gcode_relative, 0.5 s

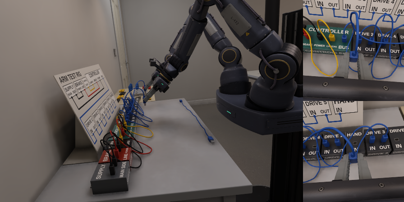R 531 -338 155, 74 0 -67, 0 -100 0, 15. L 531 -40 156, 74 -1 -68, -1 -100 0, 15. Base. Camera 505 862 371, 0 -97 -25, -99 2 -10

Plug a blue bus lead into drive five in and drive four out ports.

T1 G91 G1 X0.3 Y-2.0 Z-0.9 A0.1 B0.0 C0.0 S0.0
T2 G91 G1 X0.4 Y-1.9 Z-0.2 A0.1 B0.0 C0.0 S0.0
M100 (base) -0.9 -122.4 0.1
